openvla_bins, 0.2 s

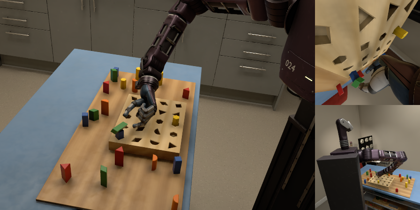R -78 43 951, -69 54 -49, 66 74 -12, 17, tips 13 19 105, 13 60 105, 5 36 63, -8 34 56, -18 33 50. Base. Camera 675, 8 -81 -58

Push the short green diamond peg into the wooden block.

124 130 126 128 127 128 55 128 128 128 128 128 128 128 128 128 128 128 128 128 128 128 128 128 128
